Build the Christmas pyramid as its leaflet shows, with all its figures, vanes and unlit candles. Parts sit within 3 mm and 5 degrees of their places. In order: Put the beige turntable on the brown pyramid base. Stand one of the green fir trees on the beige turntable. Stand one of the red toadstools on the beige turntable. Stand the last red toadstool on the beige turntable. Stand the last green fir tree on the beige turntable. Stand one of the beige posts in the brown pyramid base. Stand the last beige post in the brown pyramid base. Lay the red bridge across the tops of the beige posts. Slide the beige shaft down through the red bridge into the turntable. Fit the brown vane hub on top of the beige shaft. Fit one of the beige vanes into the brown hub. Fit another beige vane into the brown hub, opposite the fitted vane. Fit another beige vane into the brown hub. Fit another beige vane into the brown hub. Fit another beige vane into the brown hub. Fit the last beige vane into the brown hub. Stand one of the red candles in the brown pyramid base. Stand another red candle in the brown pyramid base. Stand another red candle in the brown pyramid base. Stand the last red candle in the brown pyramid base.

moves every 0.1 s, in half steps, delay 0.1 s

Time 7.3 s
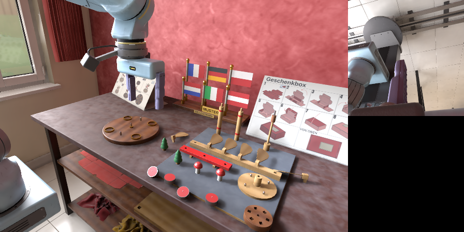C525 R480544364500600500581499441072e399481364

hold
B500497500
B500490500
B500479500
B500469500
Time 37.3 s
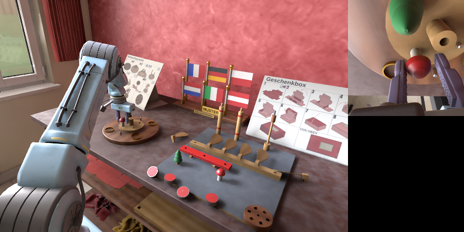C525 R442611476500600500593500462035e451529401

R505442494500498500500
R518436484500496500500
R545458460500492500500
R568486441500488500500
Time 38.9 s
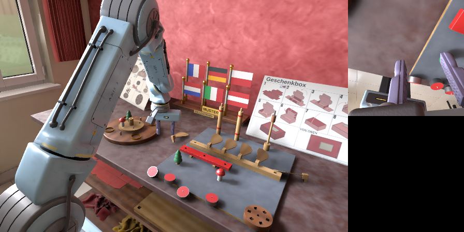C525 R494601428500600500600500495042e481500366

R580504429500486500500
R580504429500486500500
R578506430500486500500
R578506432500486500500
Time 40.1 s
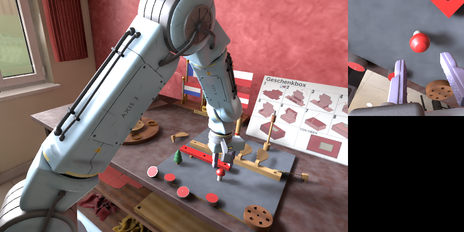C525 R540608387500600500597500523042e504500342

R500500500500500500500
hold
R501500502
R500508508
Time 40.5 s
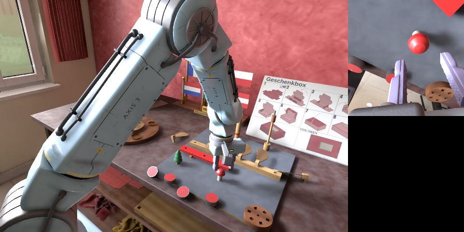C525 R540608387500600500597500523042e504501342

R498520515
R499530513499500498500
R502534506
R503530503
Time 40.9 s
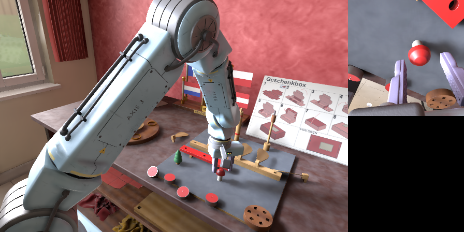C525 R540613389501600500597499523042e506503345

R504522501
R502510501
hold
hold
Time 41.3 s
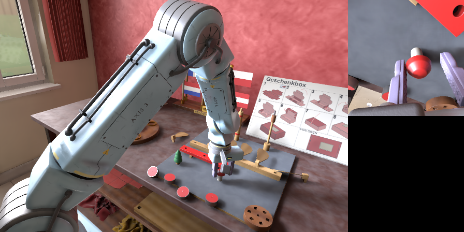C525 R541617389501600500597499523042e508506347

R500500500
R500500500500500500460
R500500500500500500460
R500500500500500500460
R500500500500500500467
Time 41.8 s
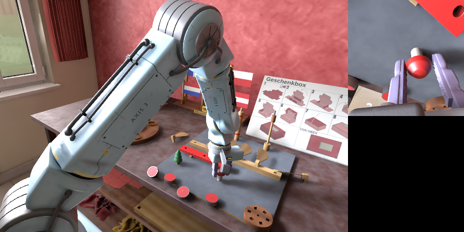C525 R541617390501600500597499523029e508506347

hold
hold
R500496500
R500480500
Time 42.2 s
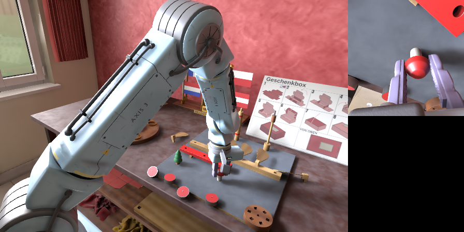C525 R541617390501600500597499523028e508506347

R497462505500498500500
R475460530500490500500
R450468556500482500500
R434480573500478500500
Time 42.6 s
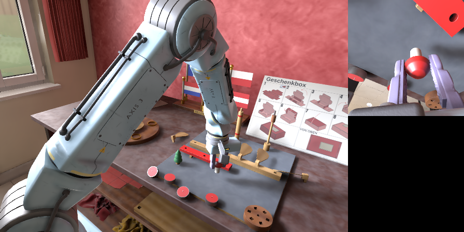C525 R537610394501600500596499528028e505503346

R430490576500476500500
R430496581501476502500e484508540
R430496581501476502500e485512542
R431494580500476500500e480512545
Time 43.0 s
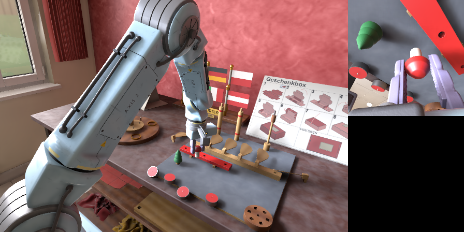C525 R522608411500600500589500545028e499503354

R428494581500476500500
R427496579500474500500
R429496579500474500500
R429496579500476500500
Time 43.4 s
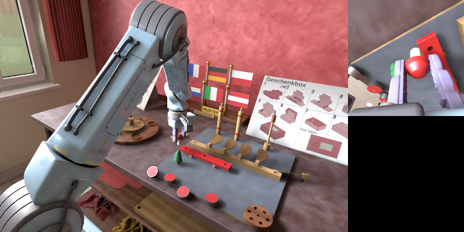C525 R507606429501600500579500561028e495506365

R430496581502476499500
R428496581502476499500
R429494579500476500500
R429496579500474500500
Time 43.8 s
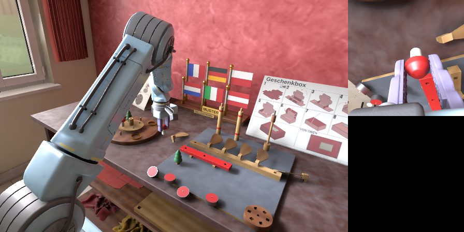C525 R491605447501600500566499575028e488512377

R429496579500474500500
R429496579501476502500
R428496581501476502500
R429496579502476499500
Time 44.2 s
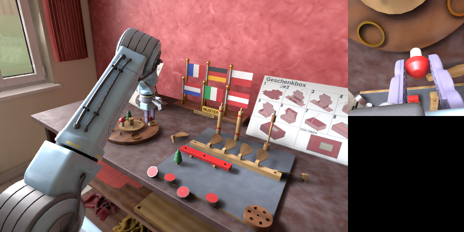C525 R475604465500600500551500586028e480520389

R434498573502478499500
R456512550500484500500
R477524528500490500500
R492518509
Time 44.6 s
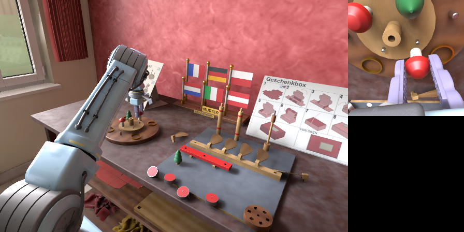C525 R463606478500600500537500593028e470532400

hold
hold
hold
R502502501
R503506503498500501500
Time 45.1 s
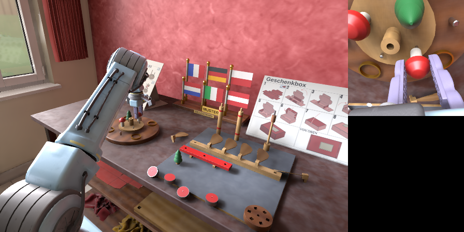C525 R463607479500600500537499593028e470534401

R503510503
R501510502
R500508500499502498500
R499510498500504500500
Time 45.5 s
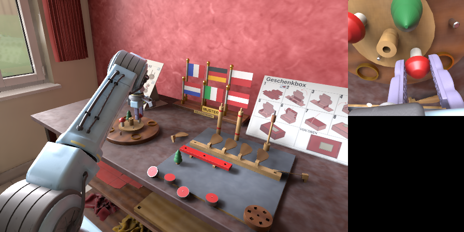C525 R463609480500600499537500593028e470536402

R499510498500506500500
R501506498500506500500
R500504500500504500500
hold
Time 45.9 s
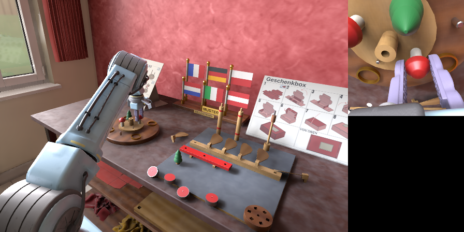C525 R463611479500600499541501591028e470536403

hold
hold
R500500500500500500510
R500500500500500500508
hold
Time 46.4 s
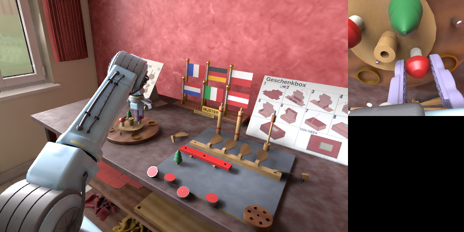C525 R464611479500600499541501591034e470536403

hold
hold
hold
R499482496500500500508
R498462494
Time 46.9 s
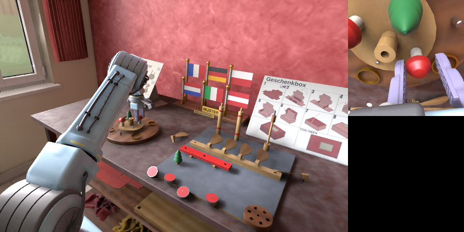C525 R463611479500600499541501591036e470536403

R505442488
R514436477
R534456451e535444455
R549486425500502500500
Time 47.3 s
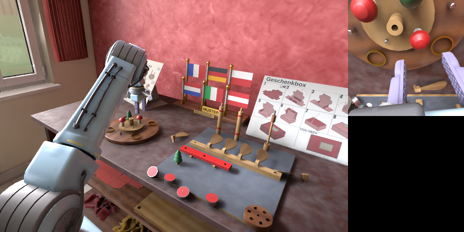C525 R465598475500600500541500591044e470529398

R559502414
R556502411
R558502411501502502500
R558502413
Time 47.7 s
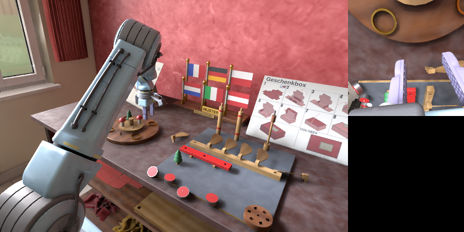C525 R478598456500600500542500591044e481515385

R558502413500502500500
R556502413
R556502413498502501500
R558504411
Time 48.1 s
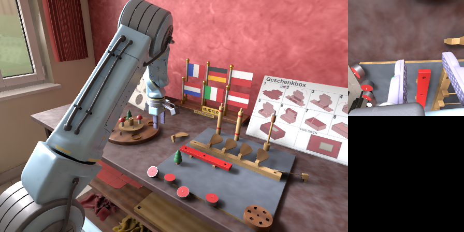C525 R490599436500600500543500590044e488506370

R558504413500502500500
R558502413
R556502413500502500500
R552506419
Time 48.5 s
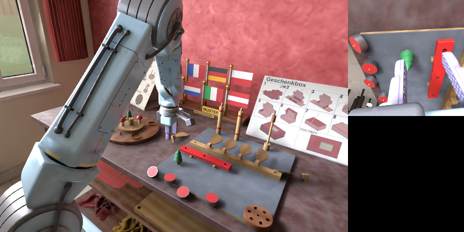C525 R502600416500600500544500590044e492499356

R536518446
R518526474
R505518490
hold
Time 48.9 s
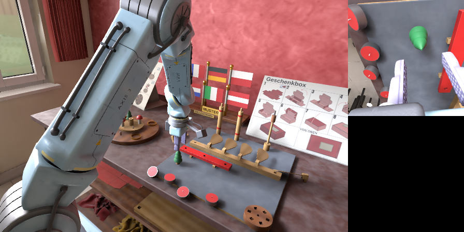C525 R509604406500600500544500590044e495497349

R500500500
R501500502
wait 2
R496514507
R491530513502500499500
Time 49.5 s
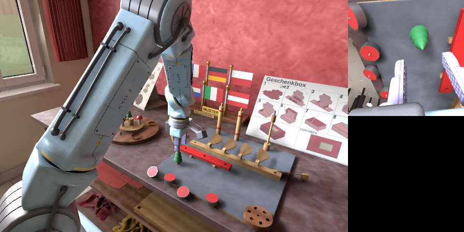C525 R509604406500600500544500590044e495498349

R493540510
R497542503
R501544502
R502542501
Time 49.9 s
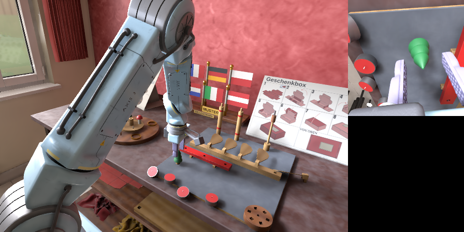C525 R508612408500600501544499590044e497501354

R503536503
R501530504
R501516504e509512508
Re506504500
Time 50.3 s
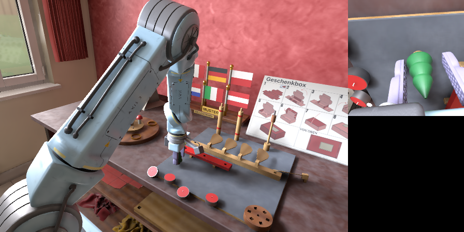C525 R508620409500600501544499590044e500506359

hold
hold
R500500500500502500460
R500500500500502500460
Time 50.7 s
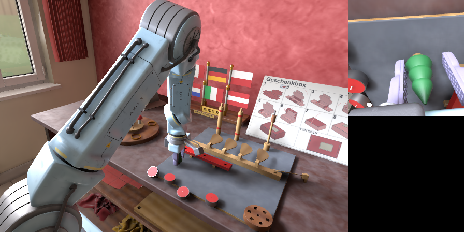C525 R508621409500600501544499590044e501506359

R500500500500500500460
R500500500500500500467
hold
hold
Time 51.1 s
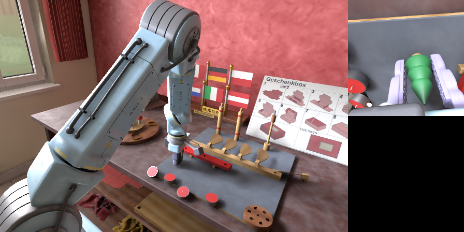C525 R508621409500600501545499589030e501506359

R500498500
R500482500
R497464503
R478458525500504500500
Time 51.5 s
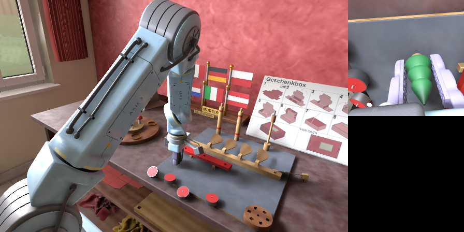C525 R508619409500600501545499589030e500506358

R456464550500510500500
R440478565498516501500
R433488571500518500500
R430494574500516500500
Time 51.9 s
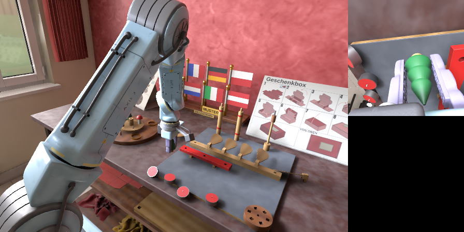C525 R500611418500600501552499586030e494503361

R430492574500516500500
R430492576500518500500
R432494576502518499500
R432494574502516499500
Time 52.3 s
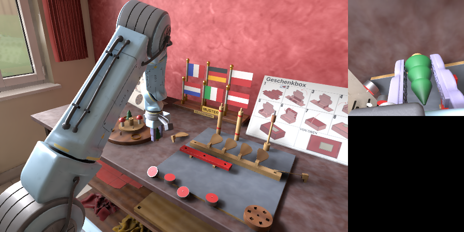C525 R485610435500600500562500578030e485507373

R432492574500516500500
R432494574500518500500
R432494574500516500500
R432492574502516499500
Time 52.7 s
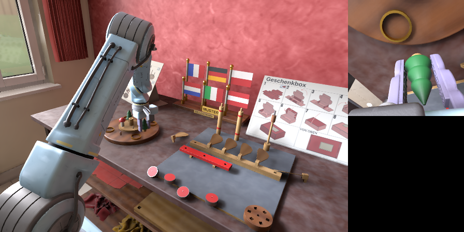C525 R470608452500600501572499569030e476513384

R438498568502516499500
R459512545500510500500
R478522523500504500500
R494516508
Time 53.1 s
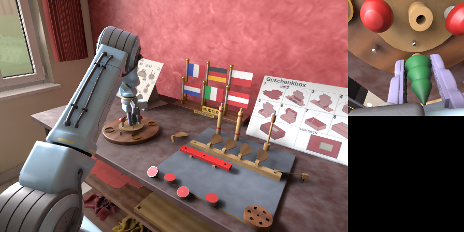C525 R457608466500600501579499561030e466521394

R499506502
hold
hold
R500502500
R500506500
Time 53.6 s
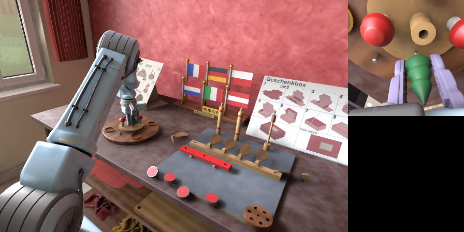C525 R456611467500600501580499560030e466522395

R500510500
R500510500
R500514500
R500516500
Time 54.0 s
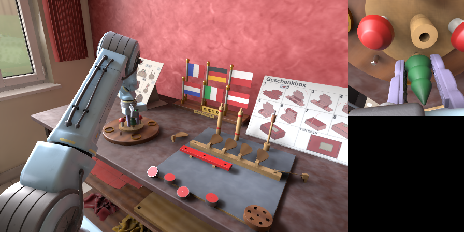C525 R456612467500600501580499561030e466523396

R500510500
hold
hold
R500500500500500500510
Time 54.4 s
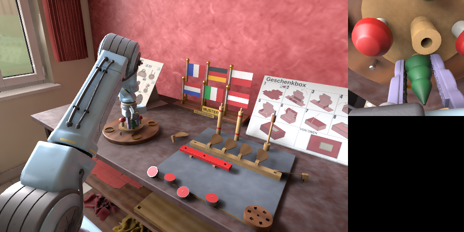C525 R456614467500600501580499561030e466524396

R500500500500500500506
hold
hold
hold
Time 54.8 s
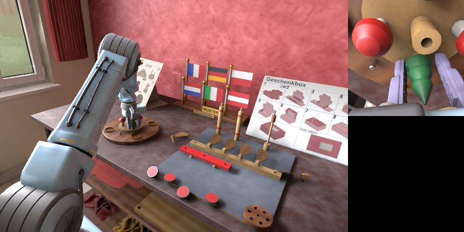C525 R456614467500600501580499561036e466524396

hold
R498482499
R495462497
R498442499
R502430499
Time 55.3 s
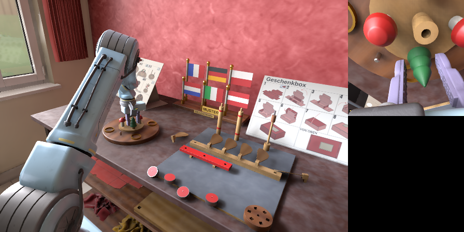C525 R456609466500600501580499560036e465522395

R515424500499496498500
R534428501501488496500
R567450502504476491500
R594470502504464484500e538490481
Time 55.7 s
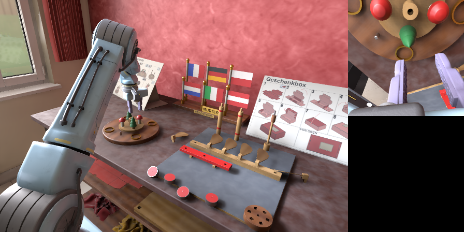C525 R461593466503600502575496566036e466516390

R607482503503460482500
R609482502503460482500
R608482500501460481500
R606482501500460479500
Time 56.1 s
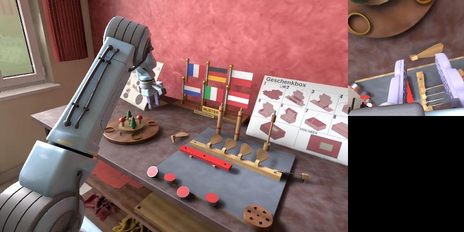C525 R485588466515599507551486585036e474514386

R607482503500460479500
R609480502498460480500
R607482503496462478500
R607482503496462478500
